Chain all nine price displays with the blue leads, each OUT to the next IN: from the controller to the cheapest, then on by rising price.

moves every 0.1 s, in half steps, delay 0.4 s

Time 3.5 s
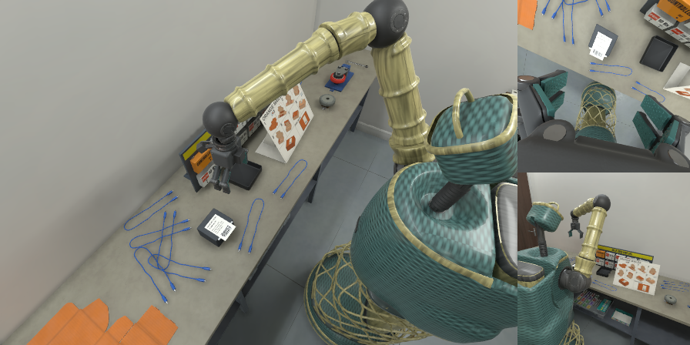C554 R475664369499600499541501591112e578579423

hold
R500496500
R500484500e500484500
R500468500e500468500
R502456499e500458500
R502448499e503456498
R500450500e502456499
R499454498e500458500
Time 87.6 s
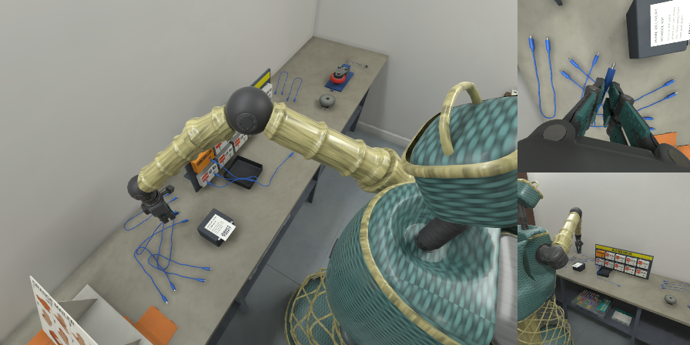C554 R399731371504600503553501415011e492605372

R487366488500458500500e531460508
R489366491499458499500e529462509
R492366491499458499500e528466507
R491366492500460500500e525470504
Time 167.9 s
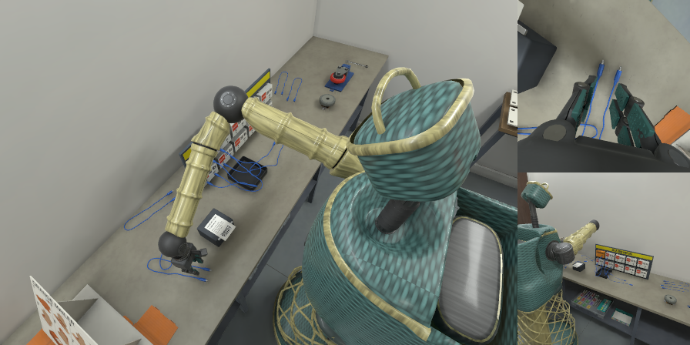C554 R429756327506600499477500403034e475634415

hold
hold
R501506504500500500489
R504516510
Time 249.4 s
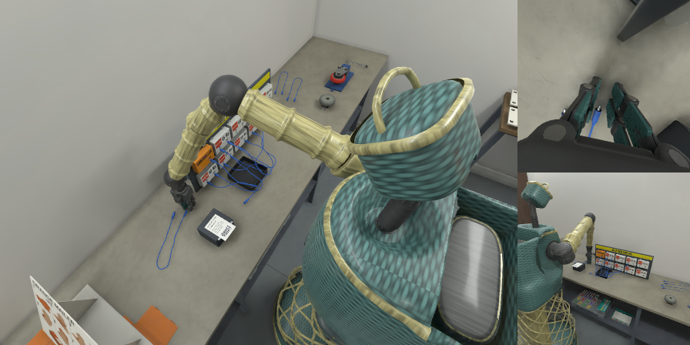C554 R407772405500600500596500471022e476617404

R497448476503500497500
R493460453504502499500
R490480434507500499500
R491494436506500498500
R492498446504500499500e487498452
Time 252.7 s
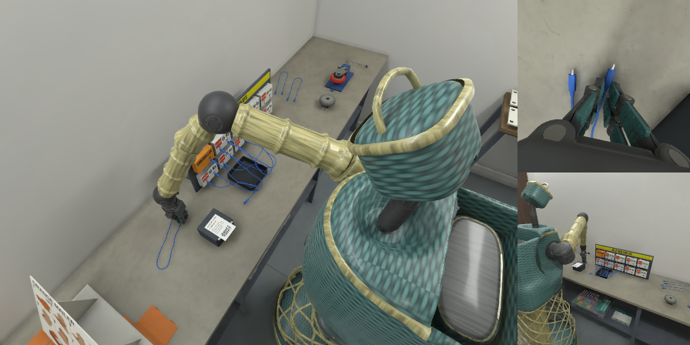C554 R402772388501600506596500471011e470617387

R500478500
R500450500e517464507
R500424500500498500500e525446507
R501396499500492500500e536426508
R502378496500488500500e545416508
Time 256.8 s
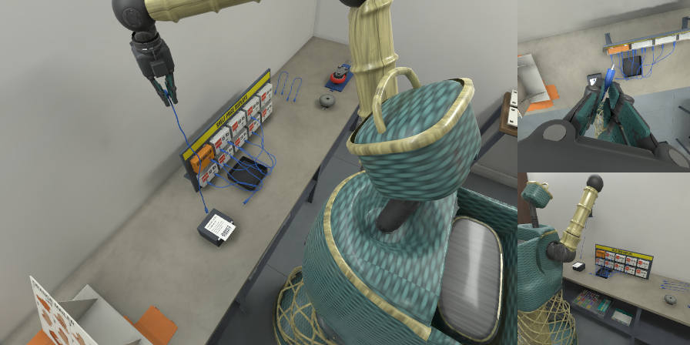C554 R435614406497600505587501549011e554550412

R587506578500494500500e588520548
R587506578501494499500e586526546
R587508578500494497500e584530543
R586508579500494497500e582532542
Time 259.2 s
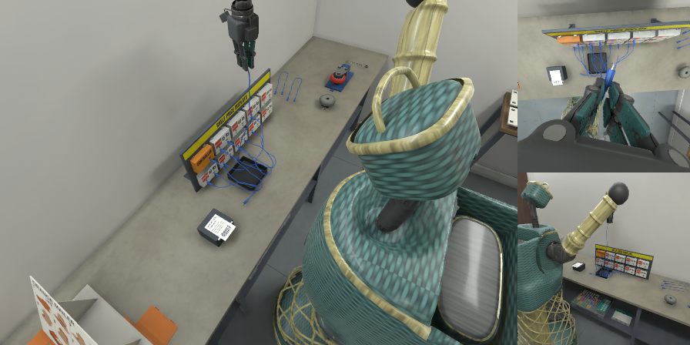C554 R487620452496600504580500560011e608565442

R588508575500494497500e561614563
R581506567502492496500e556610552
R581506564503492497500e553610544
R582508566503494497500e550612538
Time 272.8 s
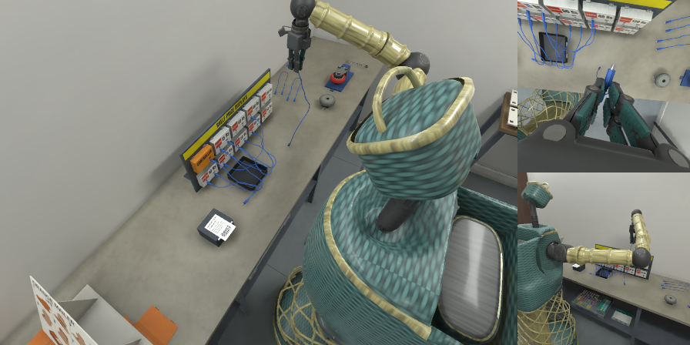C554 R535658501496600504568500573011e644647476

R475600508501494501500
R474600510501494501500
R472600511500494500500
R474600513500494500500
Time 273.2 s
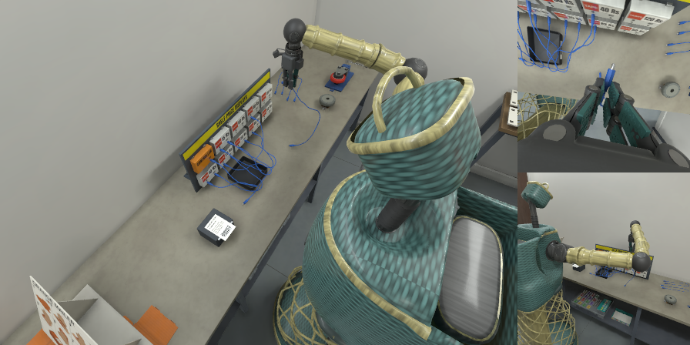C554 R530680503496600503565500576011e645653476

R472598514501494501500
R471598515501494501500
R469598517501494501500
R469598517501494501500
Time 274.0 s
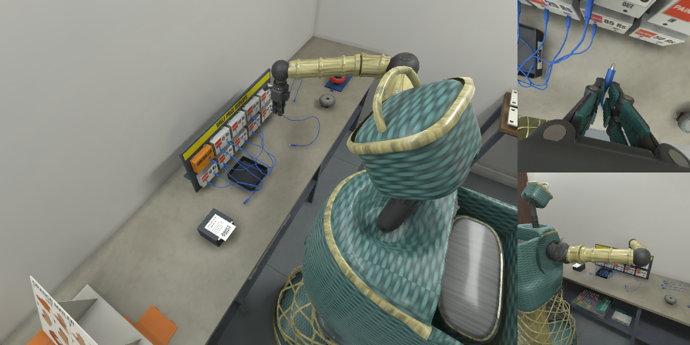C554 R518724509497600503558500582011e637649479

R475578514
R479566513e451504511
R482550510e463510509
R487538506
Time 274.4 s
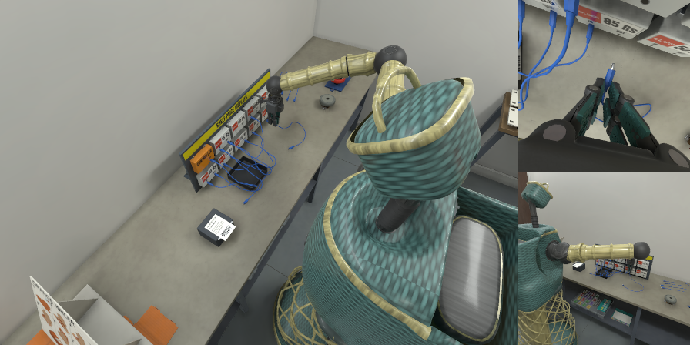C554 R513745513497600503555500583011e624643483

R491526505
R494516502
R496506501
hold
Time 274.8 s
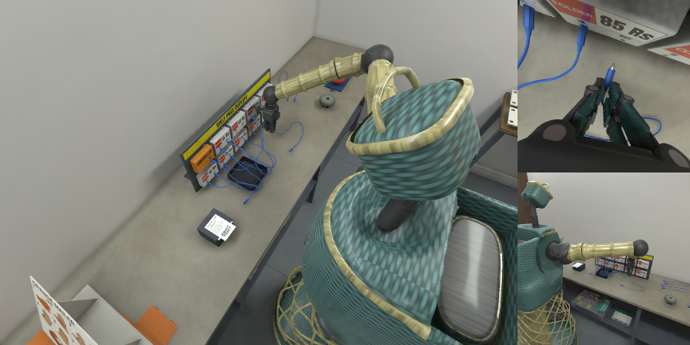C554 R509759516496600503555500584011e612643485

hold
hold
hold
hold
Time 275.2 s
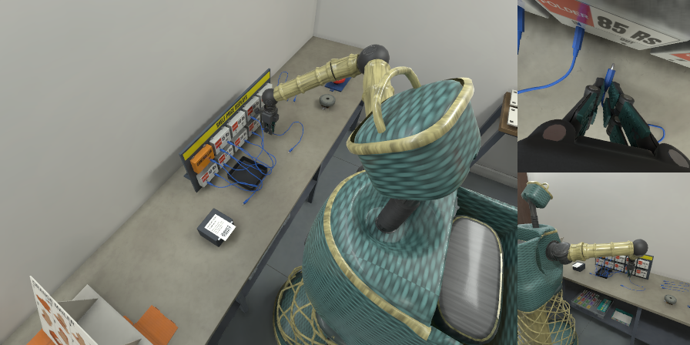C554 R507762516496600503555500584011e609644486

hold
hold
R499498496
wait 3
R491500511
R483502520
R479500519
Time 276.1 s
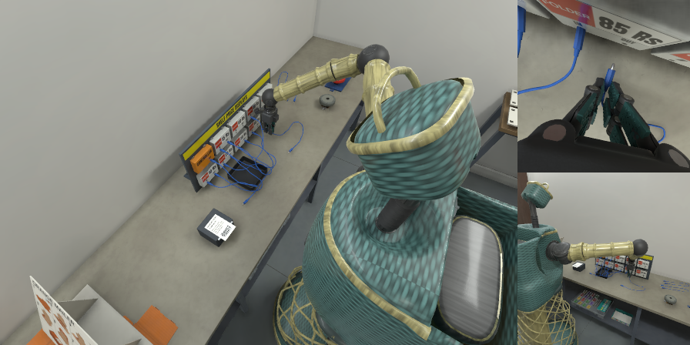C554 R507762516496600503555500584011e609643486

R479498513
R483498507
R487498506
R488498505
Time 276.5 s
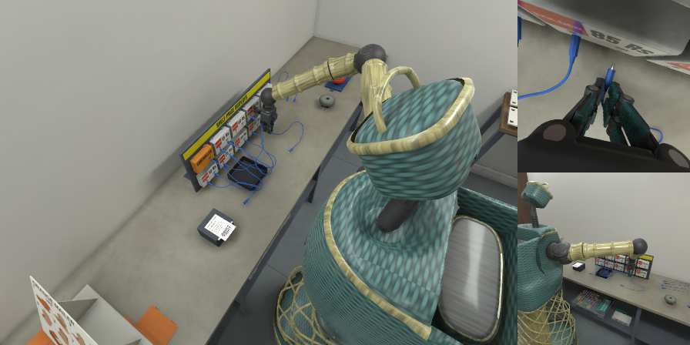C554 R505763519496600503555500584011e606643486

R488498505
R484498509
R478498511
R478498511
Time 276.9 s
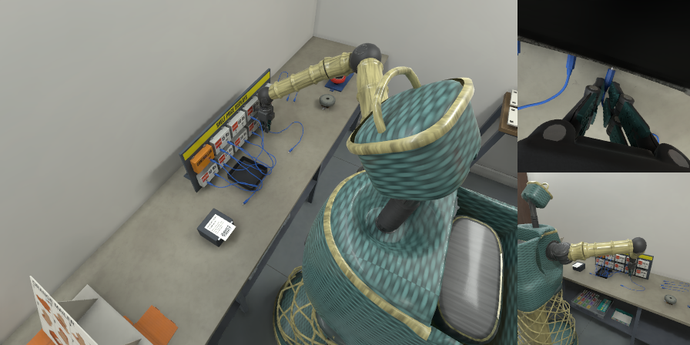C554 R502763521496600503555500584011e601642487

R480496510503498503500
hold
hold
hold
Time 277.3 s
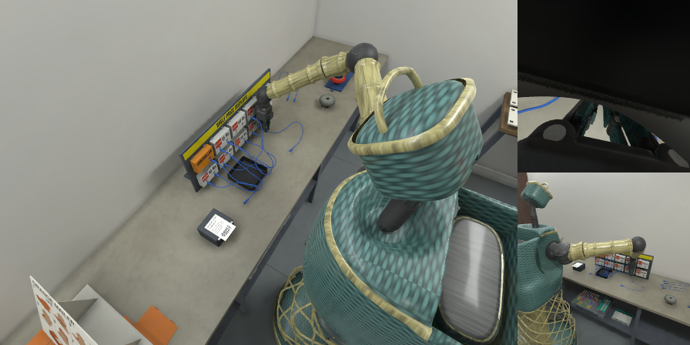C554 R501763522496600503555500583011e598642487

hold
hold
R493498504497498497500
R496500501499498499500
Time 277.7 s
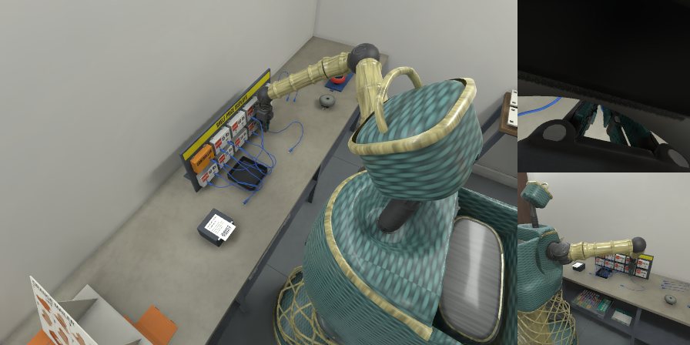C554 R500763523494600504555500584011e599642487

R491500505
R485500508500500500500
R482500510
R481498512
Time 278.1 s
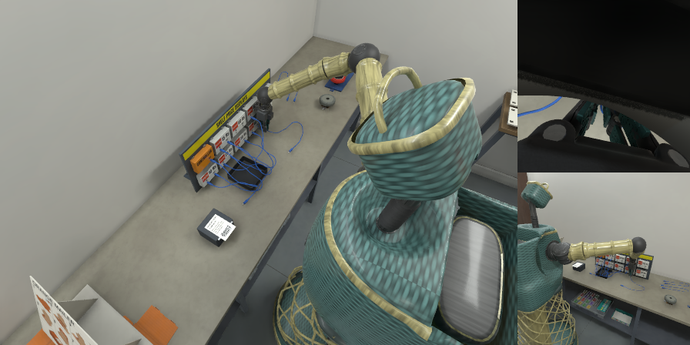C554 R500763523493600505555500584011e599642487

hold
hold
R484496509e476506503
Re473504503
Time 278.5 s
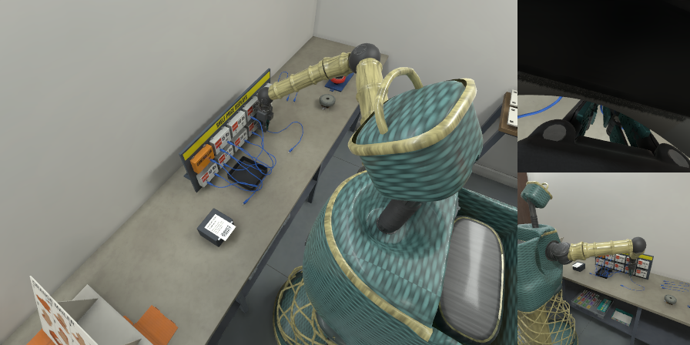C554 R499764523491599507555500584011e600642487

hold
hold
R491496505
R496496501492498491515
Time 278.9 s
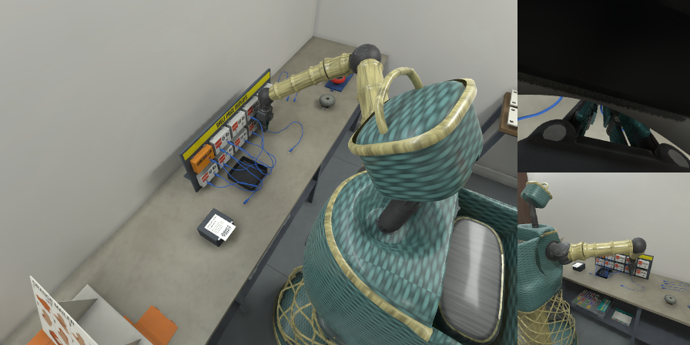C554 R499764524490599508555499584011e601643487

R497496500
R496496501
R496496501492500491500
hold
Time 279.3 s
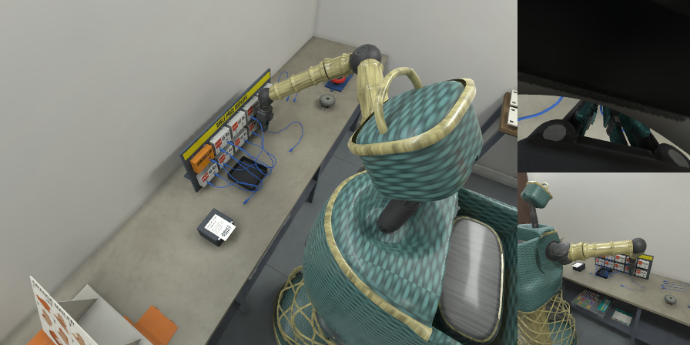C554 R499764524489599508555499584011e601643487

R499496501
hold
R497498503
hold
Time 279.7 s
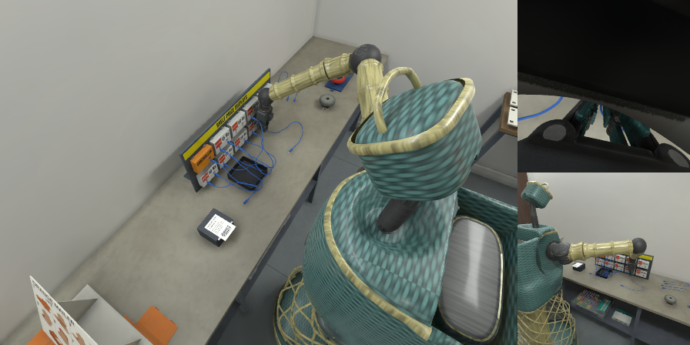C554 R499764524489599508555499584011e601643487

R496498504
hold
R496498504
hold
R494498502
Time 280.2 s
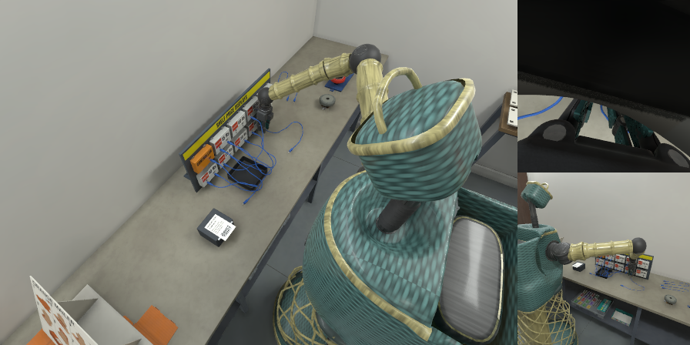C554 R499763523491599507555499584026e601643487

Re465478499
Re448454495
Re437442492
Re431442489
R493498504496498493500e429442486
Re427446484
Re423450483
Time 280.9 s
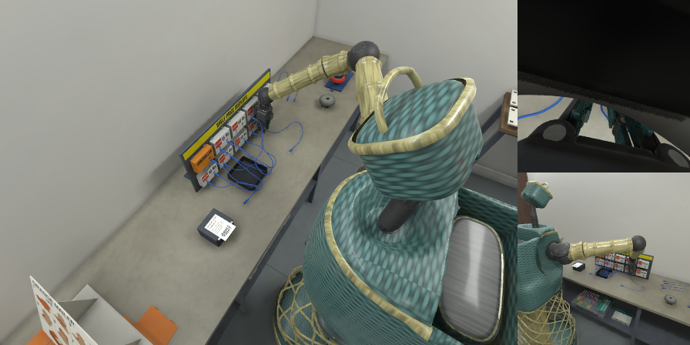C554 R499764523490599507555500584026e597639486

Re423454480
Re425458478
Re425464478
Re426468477
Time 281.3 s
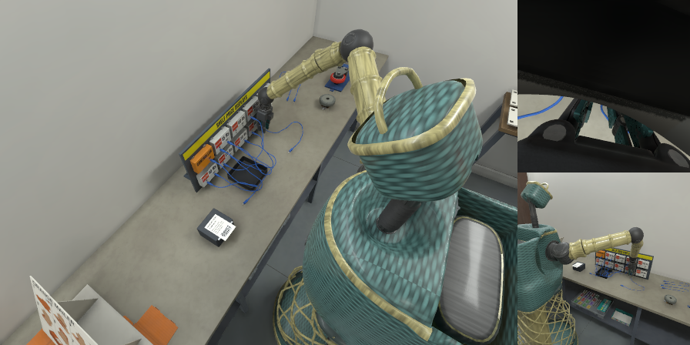C554 R499764523490599506555500584026e586627484

Re428472476
R491496502e431476476
Re435482478
Re433484476
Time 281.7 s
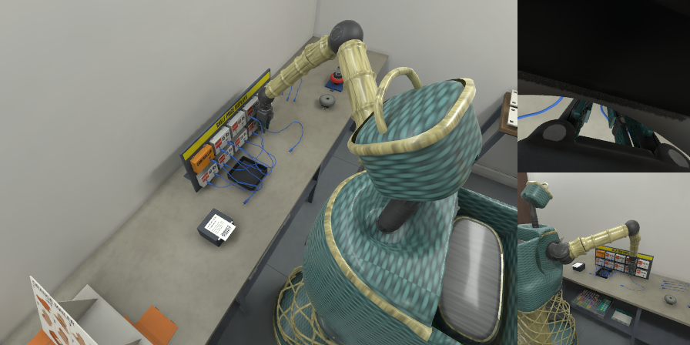C554 R499764523490599506555500583026e573617479

Re438488478
hold
hold
hold
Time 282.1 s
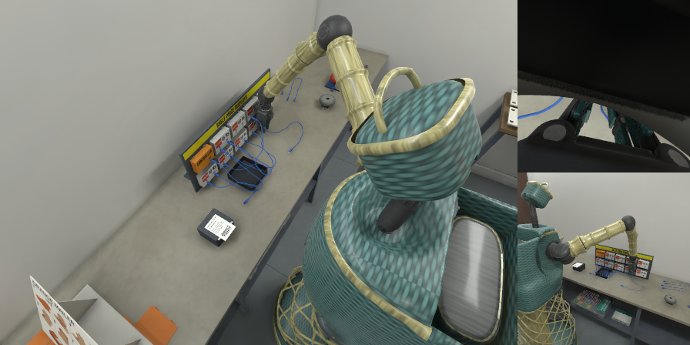C554 R499764523490599506555500583026e562611475

R494488500
R500474494
R511450488
R521430479
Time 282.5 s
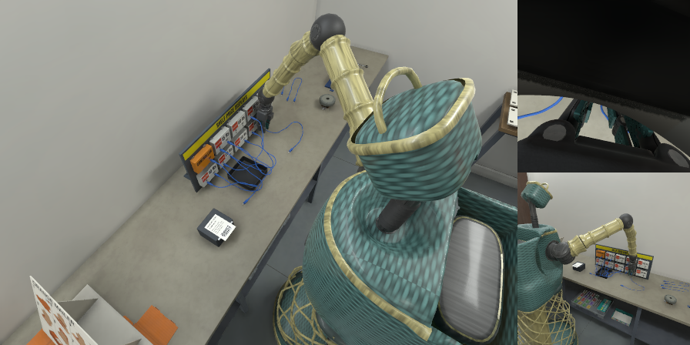C554 R500764523490599506555500583026e556609472

R536410471
R543398467
R543388467
R539382468
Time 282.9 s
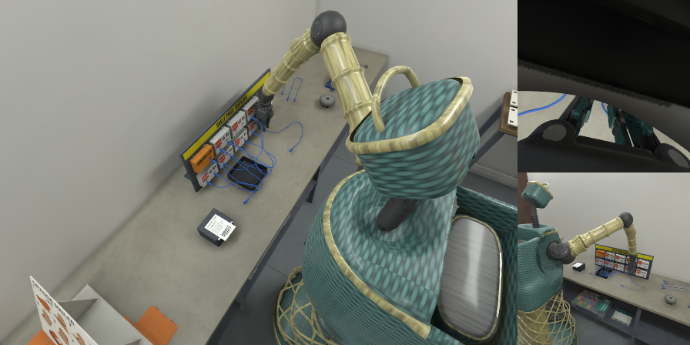C554 R500759522492600505555500584026e557604470

R531378472
R527378476
R521378481
R514380485
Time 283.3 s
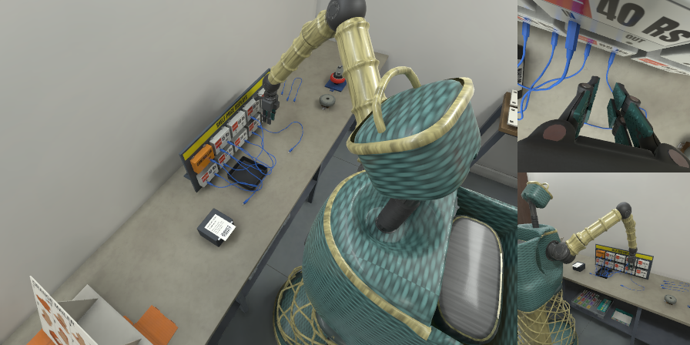C554 R508738516493600505554500584026e567587462

R508390491
R503404495e538464461
R497424497e529476472
R499440499e520482477
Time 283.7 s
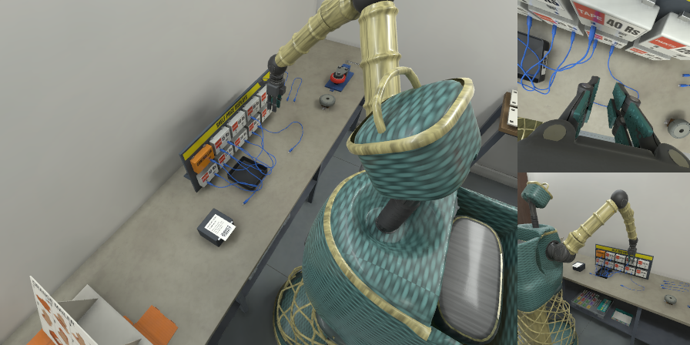C554 R514712511493600505554500584026e579570449

R499460499e512488484
R499476499e508492491
R499490499e502496496
R500496500e501498499
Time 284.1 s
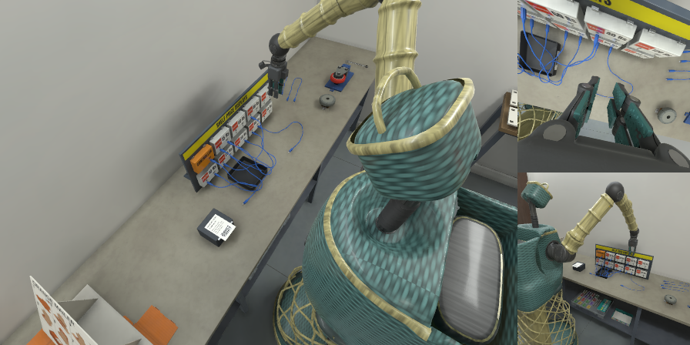C554 R515692510493600505554499584026e587562440

hold
hold
B500500499
B500500496
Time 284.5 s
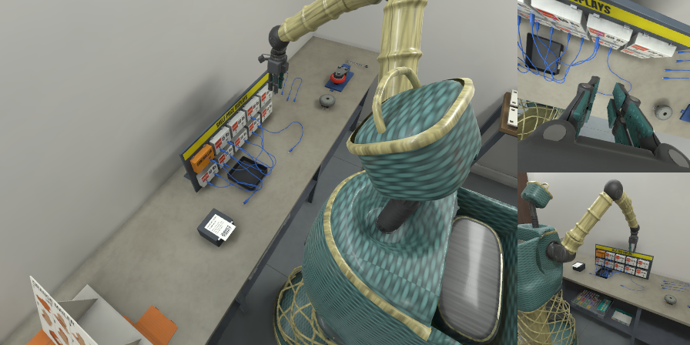C554 R515686510493600505554500584026e589560438

B500500491
B500500484
B500500477
R503498500 B500500471
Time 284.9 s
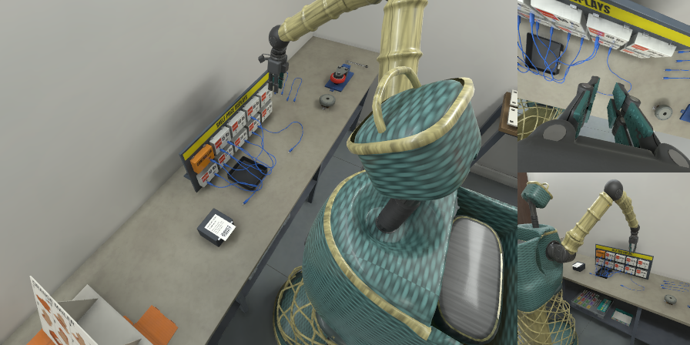C554 R515686510494600505554500584026e589560438

B500500465
B501500458
B501500452
R501500498 B500500447
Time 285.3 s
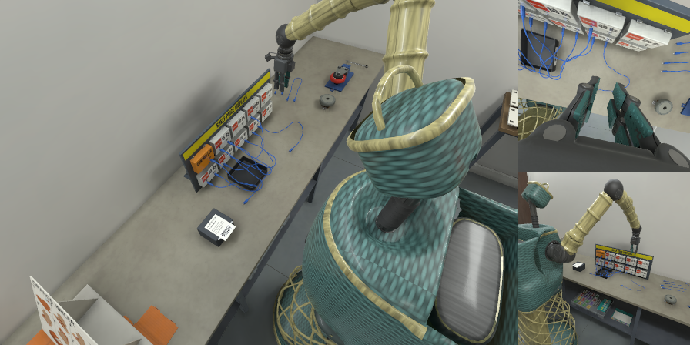C554 R525686512494600505558500581026e595560437

B499500442
R502498497 B500500437
B500500433
R500498500 B500500429
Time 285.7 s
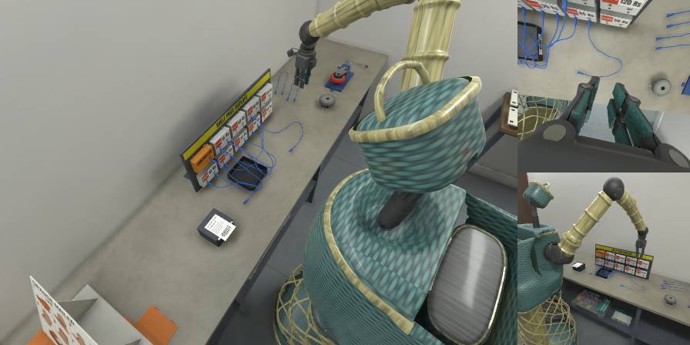C554 R550686517494600506567500574026e612560434

R500498500500502500500 B500500425
R501498498 B500500421
B500500419
B500500418
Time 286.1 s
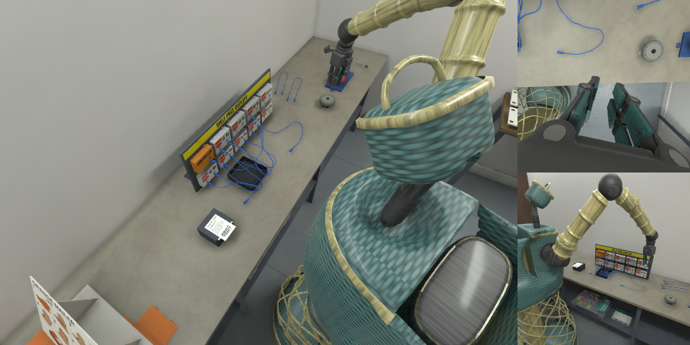C554 R591686518495600506580500560026e636560425

R499498498 B500500416
B500500415
B500500414
B500500414
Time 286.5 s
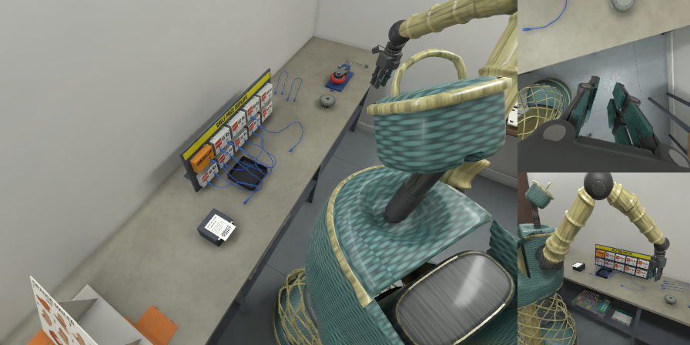C554 R641686509497600507592500539026e663560408

B500500415
B500500416
B500500418
B500500420
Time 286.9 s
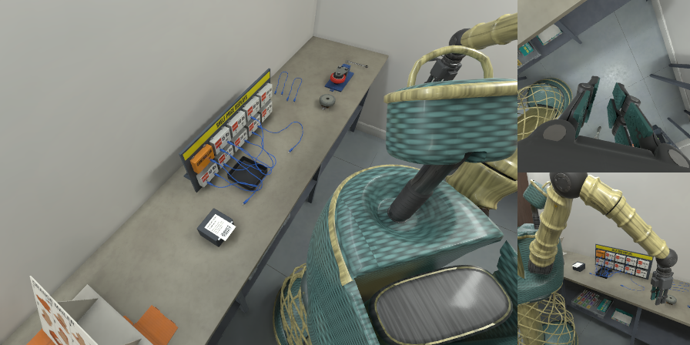C554 R691686485499600508599500515026e687560382

B500500422
B500500425
B500500429
R496498502 B500500434
